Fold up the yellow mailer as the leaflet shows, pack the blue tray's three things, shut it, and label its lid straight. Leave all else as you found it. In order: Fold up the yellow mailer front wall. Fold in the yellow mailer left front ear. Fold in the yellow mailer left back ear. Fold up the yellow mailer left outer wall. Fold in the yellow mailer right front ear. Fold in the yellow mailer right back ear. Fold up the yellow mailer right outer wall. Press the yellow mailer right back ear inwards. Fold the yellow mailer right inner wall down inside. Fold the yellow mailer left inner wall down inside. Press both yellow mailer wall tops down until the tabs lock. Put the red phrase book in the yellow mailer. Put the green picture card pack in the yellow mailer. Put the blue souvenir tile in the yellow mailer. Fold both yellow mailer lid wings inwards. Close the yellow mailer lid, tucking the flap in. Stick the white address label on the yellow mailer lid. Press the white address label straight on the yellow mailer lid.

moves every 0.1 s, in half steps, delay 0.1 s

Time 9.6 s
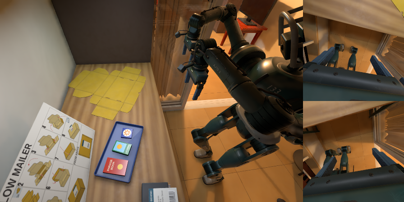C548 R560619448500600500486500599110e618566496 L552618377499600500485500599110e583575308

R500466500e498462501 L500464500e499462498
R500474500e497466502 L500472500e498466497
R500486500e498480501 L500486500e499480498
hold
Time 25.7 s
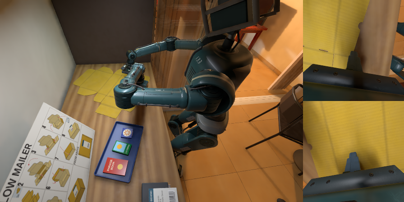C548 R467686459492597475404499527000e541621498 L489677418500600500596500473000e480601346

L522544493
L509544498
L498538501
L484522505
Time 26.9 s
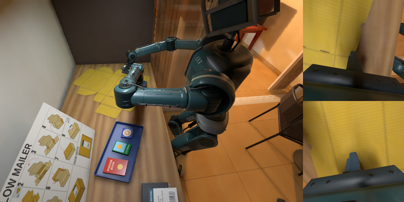C548 R467686459492597475404499527000e541621498 L485677419500600500596500473000e480601347

L443486517
L440500517
L443514517
L447526516
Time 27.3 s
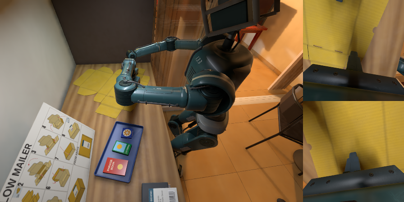C548 R467686459492597475404499527000e541621498 L474673422500600500596500473000e480601350

L457528512
L485490503
L519448496e496464481
L546442488e494456472
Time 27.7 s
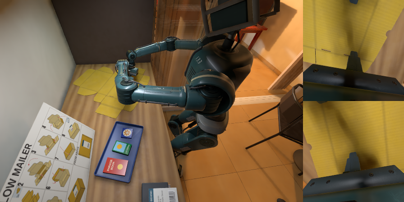C548 R467686459492597475404499527000e541621498 L466676425500600500596500473000e481603353

L563460481
L573486478
L573510474
L542528459
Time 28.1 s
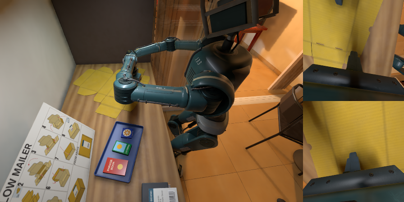C548 R467686459492597475404499527000e541622498 L479666421499600500596501473000e480596347

L508534444
L490538436
L488542437e505510446
L487544445
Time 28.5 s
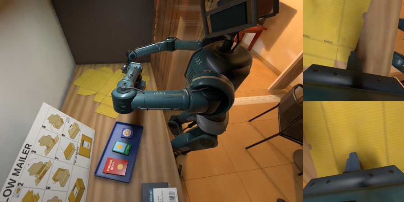C548 R467686459492597475404499527000e541622498 L484673410500600500596500473000e480599337

L488544454
L491530472
L493514488
hold
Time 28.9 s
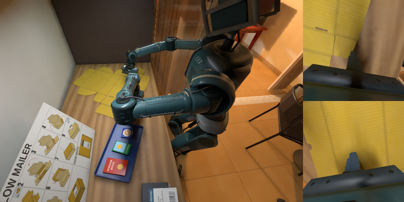C548 R467686459492597475404499527000e541621498 L482681400500600500596500473000e481602328

hold
hold
R506526495 L502500499 B501500499
R510526490 L505502494500498500500 B504500497
R514526482500498497500 L510502487500496500500 B507501494
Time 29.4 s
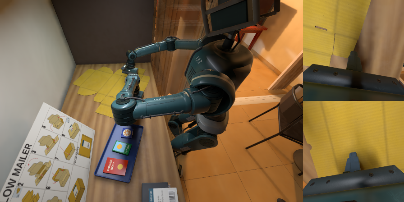C548 R467686459492597475404499527000e541621498 L482681399500600500596500473000e481602328

R518526477499496496500 L515502484 B510501492
R519524476498496497500 L519502481500496500500 B511501491
R519524476498496497500 L517502483 B511501491
R517524480500496497500 L515502487499498498500 B510500492
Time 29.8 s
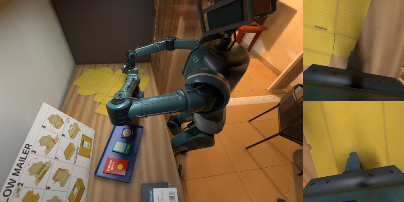C548 R467686459492597475404499527000e540621501 L482681399499600500596501473000e477602328

R512526486 L510502490499498498500 B507500495
R508524494
hold
hold
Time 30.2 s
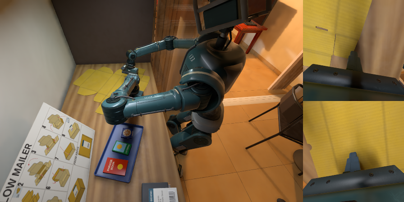C548 R467686459492597475404499527000e539622502 L482681399500600500596500473000e473602328

hold
hold
R498492501500500500500 L533504525500502500500
R497486500 L562508551500504500500
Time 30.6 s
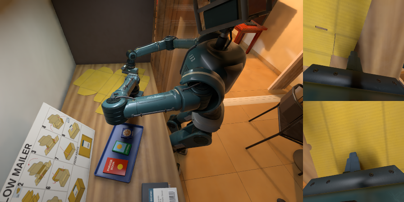C548 R467686459492597476404499527000e539622502 L482681400500600500596500473000e473602328

R478486491498502501500 L557516574500504500500
R466494481499504498500 L537522580500504500500
R458498476500504497500 L516516553
R460500480 L506506518
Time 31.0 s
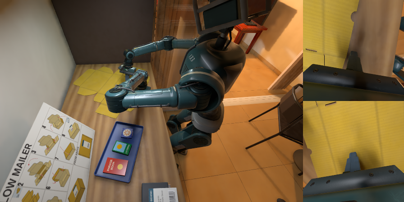C548 R462684457492597475404500529000e536621499 L493685415500600500595500470000e472607345

R475506486500502500500 L501508502
R491514494 L500514500
R500520500 L500518500
R500518500 L500518500
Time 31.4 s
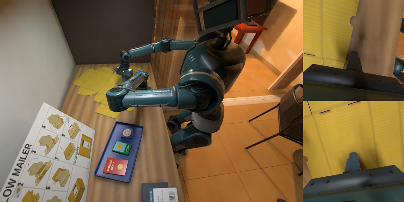C548 R457686454492597475405500530000e532621493 L493687416500600500595500470000e472608347

R500516500
hold
hold
R500524500 L491506504
R500532500 L483502507e500496510
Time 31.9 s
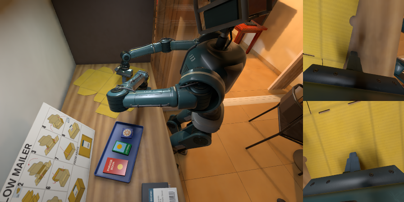C548 R457686454492597475405500530000e532622493 L494687416500600500595500470000e472609347

R500534500 L476502511e499492508
L479502508
hold
L485502503
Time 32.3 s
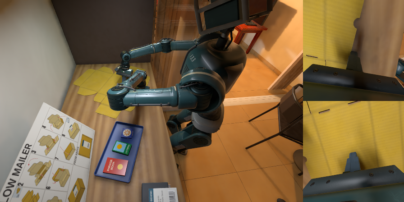C548 R457686454492597475405499530000e532622492 L491687417501600500595499470000e472608348

hold
hold
L486500505
L485498506
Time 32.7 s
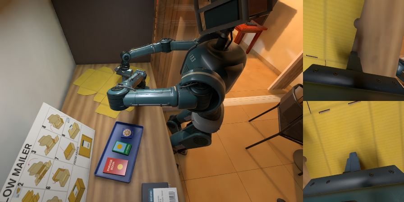C548 R457686454491597476405499530000e531622492 L491687417501600500595499470000e472608348

L485494506
L486488505
R504534499 L485478506
L483468507
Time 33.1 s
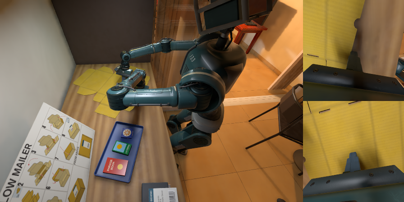C548 R457686454491597476405499531000e531622492 L490686417501600499595499470000e472607348

L476456511
L473452510
L494470505
L519498496
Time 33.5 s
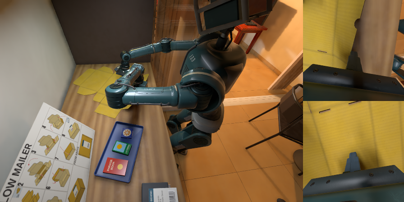C548 R457686454491597476405499531000e532622493 L487677418501600499595499470000e471603347

L528524491
L522544493
L509544498
L498534501e502510506
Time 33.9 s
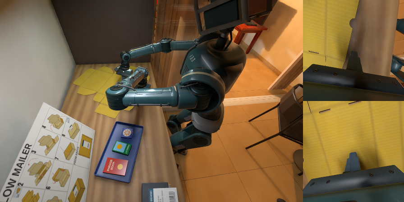C548 R457686454491597475405499531000e532622493 L493683417500600500595500470000e472606347

L496522501
L496512501
hold
hold
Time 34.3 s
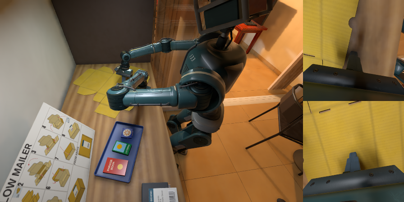C548 R457686454491597475405499530000e532622492 L493687417500600500595500470000e472607348

hold
L484502502500502500500
L472500506
L472492506499502498500
L479480505
